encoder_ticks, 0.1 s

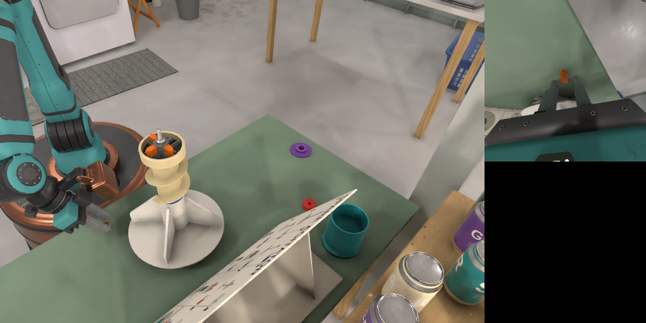R joints 39 2 127 39 57 -113, 544 -234 29, 34 41 -85, -77 63 0, 29. Base. Camera 1092 -475 724, -39 61 -69, 84 55 2
2488,2072,3496,2495,2700,762,29,0,0,2048

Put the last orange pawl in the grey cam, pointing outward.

2487,2072,3495,2495,2700,762,25,0,0,2048
